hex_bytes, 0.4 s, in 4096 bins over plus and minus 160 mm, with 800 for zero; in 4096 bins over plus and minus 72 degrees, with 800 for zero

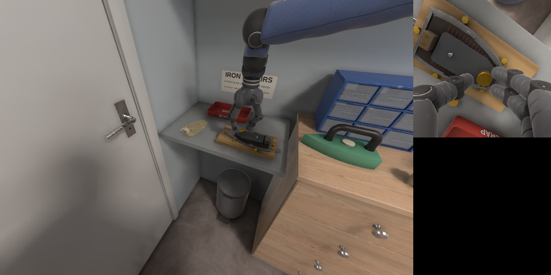R 158 363 541, 0 100 0, -100 0 -7, 26, tips 0 -25 176, 15 24 178, -15 24 178. Base. Camera 1301, 0 62 79, 100 0 0

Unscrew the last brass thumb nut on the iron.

8208078178007FFC9AD38800800800800800800800800800800800800
